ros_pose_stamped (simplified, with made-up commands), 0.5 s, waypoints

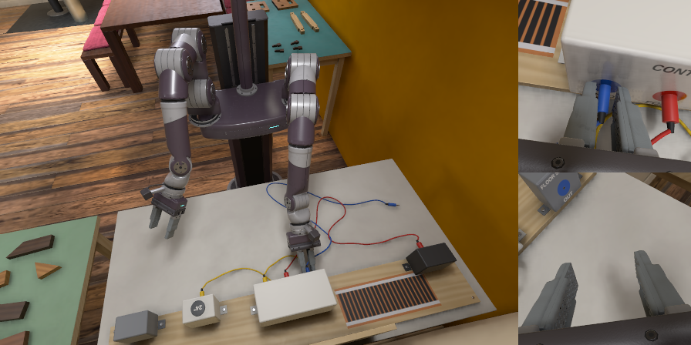R 475 -374 161, 51 -48 -71, -68 -73 1, 59. L 664 56 61, 76 -1 -65, -1 -100 0, 19. Base. Camera 882 -107 897, -60 8 -79, 20 98 -5
right_pose: {position: {x: 0.4751, y: -0.3745, z: 0.1613}, orientation: {x: 0.862, y: -0.337, z: 0.352, w: 0.141}}
right_gripper: {position: 0.0586}
left_pose: {position: {x: 0.6635, y: 0.0564, z: 0.0608}, orientation: {x: 0.908, y: -0.005, z: 0.418, w: 0.003}}
left_gripper: {position: 0.0190}
base: {forward: 0.0000, left: 0.0000, turn_left: 0.000}

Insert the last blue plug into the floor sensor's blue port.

right_pose: {position: {x: 0.4743, y: -0.3746, z: 0.1614}, orientation: {x: 0.862, y: -0.337, z: 0.352, w: 0.141}}
left_pose: {position: {x: 0.6588, y: 0.0563, z: 0.0670}, orientation: {x: 0.908, y: -0.005, z: 0.418, w: 0.003}}
left_gripper: {position: 0.0246}
base: {forward: -0.0003, left: 0.0000, turn_left: 0.000}
